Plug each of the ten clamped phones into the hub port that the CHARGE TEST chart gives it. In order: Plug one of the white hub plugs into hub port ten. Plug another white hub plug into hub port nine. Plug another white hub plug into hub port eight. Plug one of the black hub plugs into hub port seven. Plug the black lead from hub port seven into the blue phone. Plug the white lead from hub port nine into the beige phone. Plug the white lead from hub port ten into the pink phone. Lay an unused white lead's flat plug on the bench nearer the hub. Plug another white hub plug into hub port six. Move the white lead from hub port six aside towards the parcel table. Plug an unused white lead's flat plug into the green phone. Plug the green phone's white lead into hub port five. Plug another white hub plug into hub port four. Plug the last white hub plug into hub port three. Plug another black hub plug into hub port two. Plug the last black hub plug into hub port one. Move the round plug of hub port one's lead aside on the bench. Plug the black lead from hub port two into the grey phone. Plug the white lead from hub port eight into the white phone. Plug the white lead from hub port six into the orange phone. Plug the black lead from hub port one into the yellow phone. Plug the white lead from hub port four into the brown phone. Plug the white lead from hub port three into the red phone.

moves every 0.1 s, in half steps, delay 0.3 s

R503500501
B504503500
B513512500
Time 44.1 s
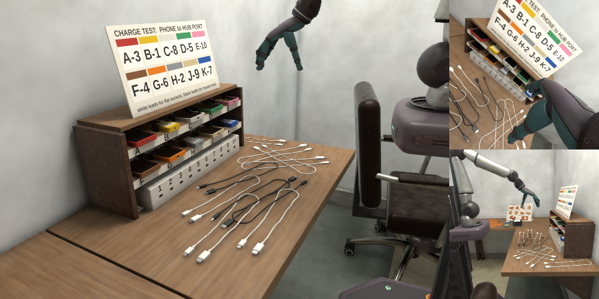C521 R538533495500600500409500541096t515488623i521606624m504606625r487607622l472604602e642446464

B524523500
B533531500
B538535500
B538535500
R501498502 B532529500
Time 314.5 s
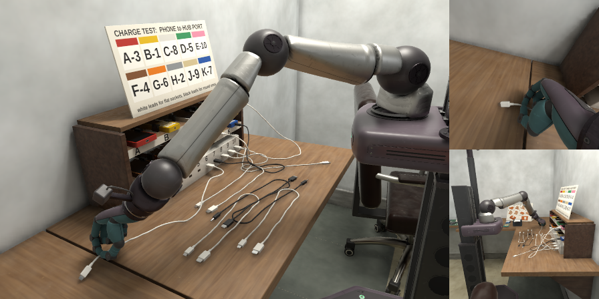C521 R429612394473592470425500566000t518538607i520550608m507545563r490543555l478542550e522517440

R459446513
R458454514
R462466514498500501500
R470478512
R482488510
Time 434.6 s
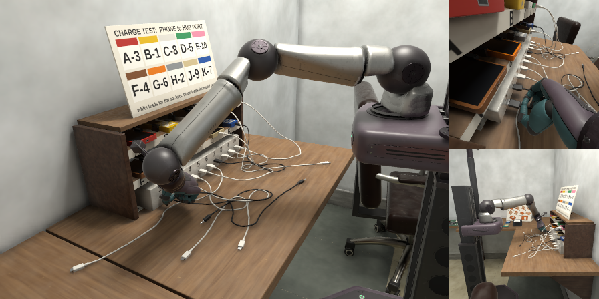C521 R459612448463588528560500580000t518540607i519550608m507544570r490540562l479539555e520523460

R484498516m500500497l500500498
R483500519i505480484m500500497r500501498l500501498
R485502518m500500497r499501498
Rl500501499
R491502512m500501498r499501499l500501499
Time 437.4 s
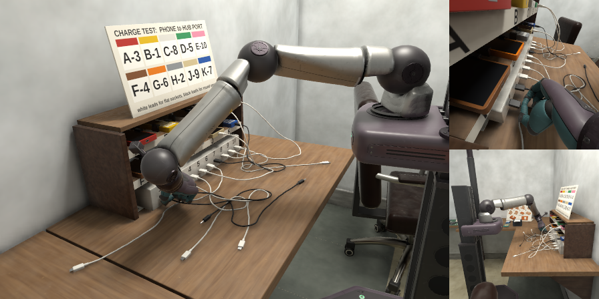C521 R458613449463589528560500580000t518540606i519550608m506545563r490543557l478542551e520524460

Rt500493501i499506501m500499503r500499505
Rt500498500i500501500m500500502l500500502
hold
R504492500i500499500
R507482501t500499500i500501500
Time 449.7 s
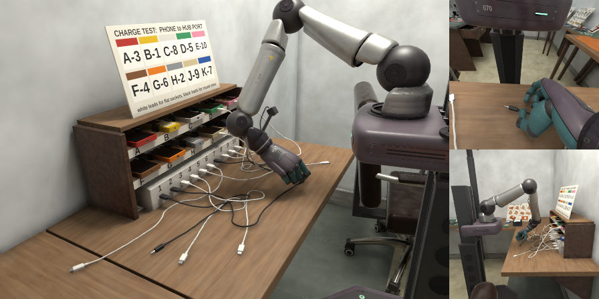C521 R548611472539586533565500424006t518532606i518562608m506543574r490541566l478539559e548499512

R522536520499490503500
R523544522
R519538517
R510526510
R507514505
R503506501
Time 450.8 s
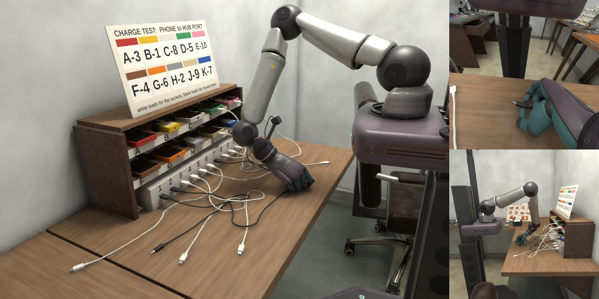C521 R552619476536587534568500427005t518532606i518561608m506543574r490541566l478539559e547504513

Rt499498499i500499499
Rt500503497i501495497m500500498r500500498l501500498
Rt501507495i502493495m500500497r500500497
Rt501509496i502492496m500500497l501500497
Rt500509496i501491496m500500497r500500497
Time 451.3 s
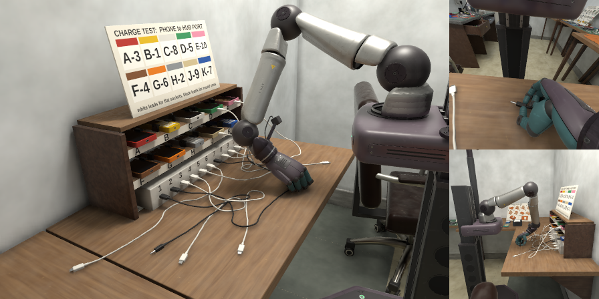C521 R552619476536587534568500427000t518535605i519557607m506543574r490541566l478539559e547504513

R503500501t500506498i500494498m500500497r500500497l501500498
Rt500507497i500493497m500500497l500500498
Rt501508496i502492496m500500497r500500497l500500498
Rt501509495i502491495m500500497l500500498
Rm500500497r500501497l500501498
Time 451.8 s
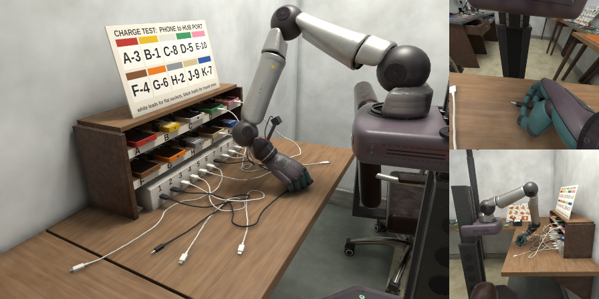C521 R552619476536587534568500427000t518536605i519556607m507543569r490540561l479539555e547504513

Rt501510495i501490495m500500497r500501497l500501498
R503494501500498500500l500501498
R498466496500494500500
R491432491500484500500m500501499r500501499l500501499
R477404487500468500500t500507497i501493497m500501499
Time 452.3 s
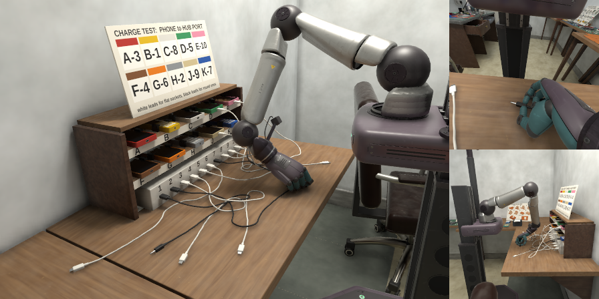C521 R552619476536587534568500427000t518536606i519556607m507543564r490541557l478541552e547504513

R466396484500452500500t500504498i501496498l500501499
R448402485500438500500t500505497i501495497m500501499r499501499
R433414486502430499500t500507497i501494497
R420434487502426499500t501508496i502493496
R412450489502424499500t501509496i502492495
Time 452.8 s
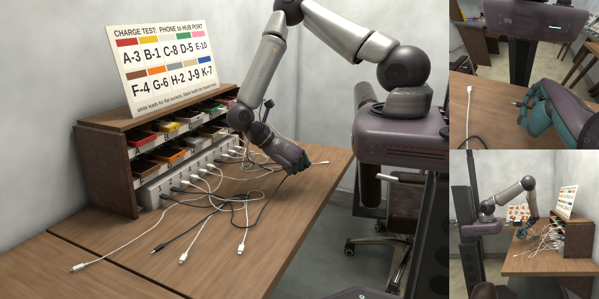C521 R545601474526587542585500447000t518536606i519556608m507544563r490542556l478542551e547491505

R406464494503424501500t501510495i502491494
R403472503501424502500i501490494
R402482512501424502500t501511495i501489494
R402488521500424500500
R402498533503426501500
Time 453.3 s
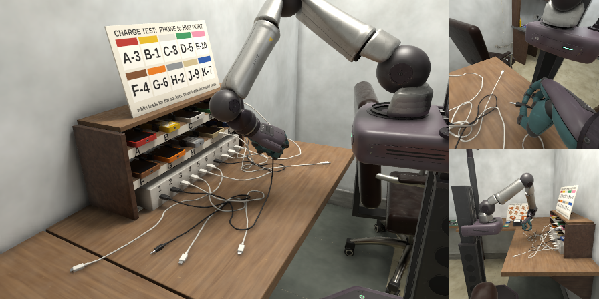C521 R525590472499587549600501502000t518536606i520556608m507545563r490543556l478542551e541488492

R400506543503428501500e491508496
R400512555501432502500e496510505
R401514561501440502500e500512516
R413512561501460502500
R428510555
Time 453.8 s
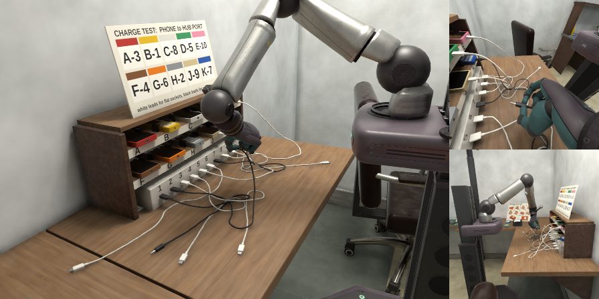C521 R501590479473587542584500554000t518537606i521555608m507545563r490543556l478542551e538489488

R451506540
R471504527
R487500514t502509495i500491494r500501500
R495500507t502505497i499494496
Rt502504498i500495497
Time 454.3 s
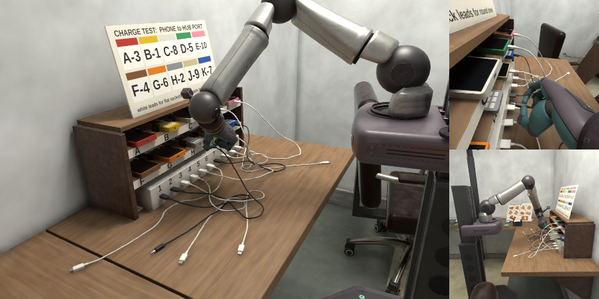C521 R486592489466587537574500568000t518537606i521555608m507545563r490543556l478542551e538492491

Ri501495497
hold
R503498501
hold
hold
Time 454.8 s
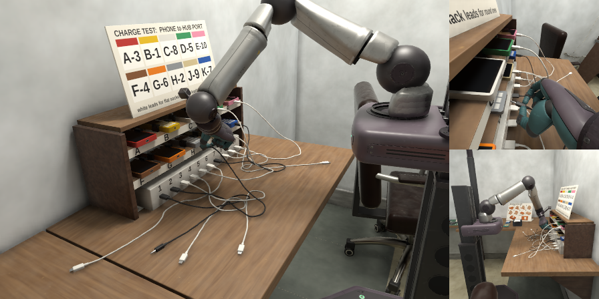C521 R485592490466586537573501568000t519536606i519555608m507545563r490543556l478542551e537492491

hold
hold
R504500503
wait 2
R504500503500488500500
R503502505499478498500
R502502508499470498500
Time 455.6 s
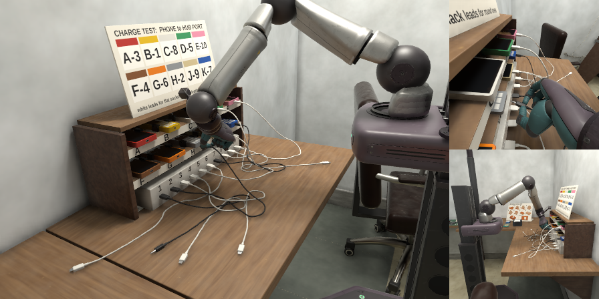C521 R485592490466586537574501568000t519536606i519555608m507545563r490543556l478542551e537492491

R504500511499470498500
R502498512497470499500
R502498512497470499500
R501498511
R499498507500490500500
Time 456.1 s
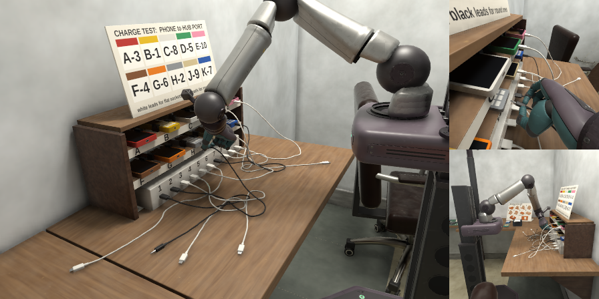C521 R485592491460587529559500581000t519536606i519555608m507545563r490543556l478542550e541489493

hold
hold
hold
R502500499
hold
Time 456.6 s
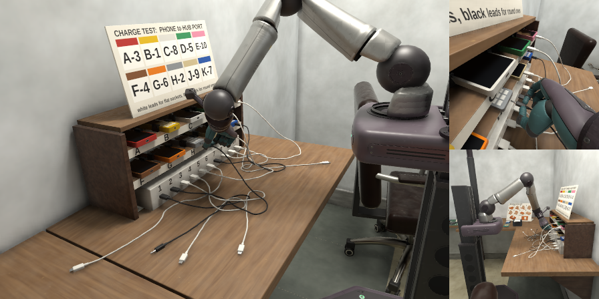C521 R484592493458587524551501586000t519536606i519555608m507545563r490543556l478542550e542487494

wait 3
R500498500
R500496500
hold
R501498502
R499498503
R497498504
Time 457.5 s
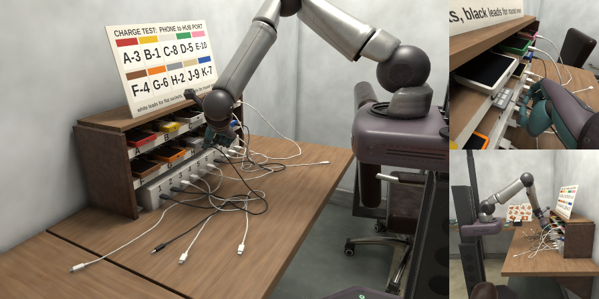C521 R484592492458587524551501586000t519536606i519555608m507545563r490543556l478542550e542487494

R496498505
R496500505
hold
R499498503
Rt500505498
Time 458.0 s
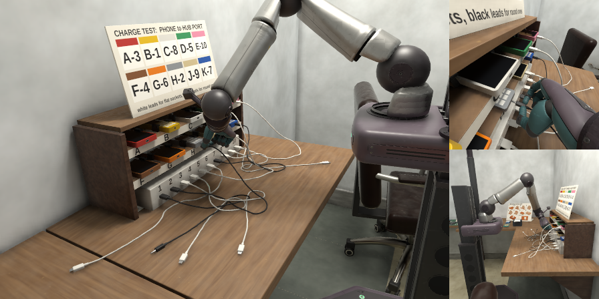C521 R483592493458587524551501586000t519536606i519555608m507545563r490543556l478542550e542488494

Rt500507497i501494496
Rt500508497i501493496
Rt501511495i502490494l500500501
Rt502517490i503484489m500500501r500499501
Rt503521486i504480485
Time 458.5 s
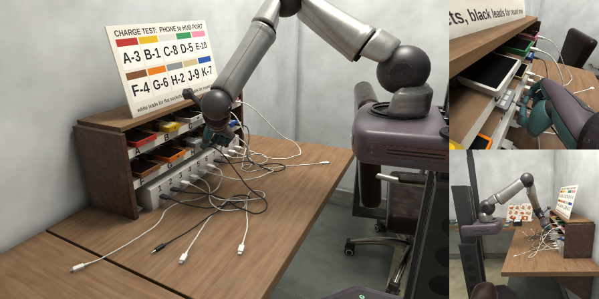C521 R483592493458587524551501586000t519536606i519556608m507545563r490543556l478542550e542488494

R496498500500500500500i502479484l501500500
R496500502500504500500t503520488i503480486m500500499r500501499
R496498505500506500500t502516490i503483488
R495498507500508500500t503518489i504482487
R492498507500508500500t503521487i504480485
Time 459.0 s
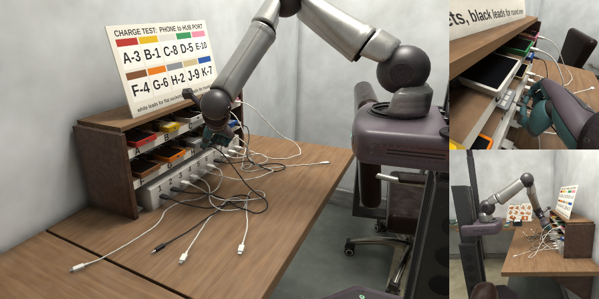C521 R482592493458587525552501585000t519537607i519556608m507545563r490543557l478542551e542488494

R492498507500508500500t503522486i504479484
R492498507500506500500i505479484
R490498508500506500500
R489498508
R488498511501504502500
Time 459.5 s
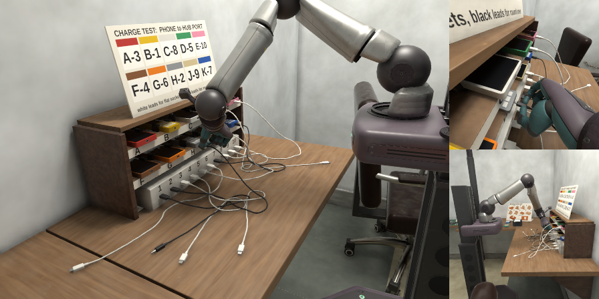C521 R481592493460588527557500582000t518537607i519556608m507545562r490543556l478542551e541489493

R488498511
R488498511
R487498509
R485498510
R485498510
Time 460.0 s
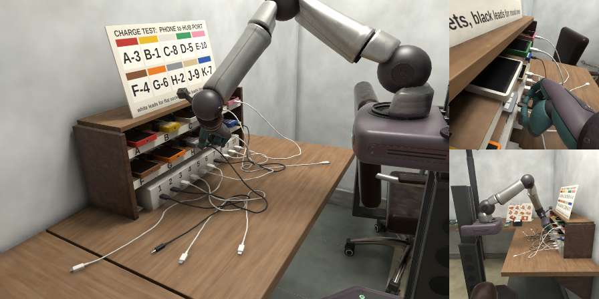C521 R480592494460587528559500581000t516537606i518556609m507545562r490543556l478542551e540490493

R485498510
hold
hold
hold
R501500502
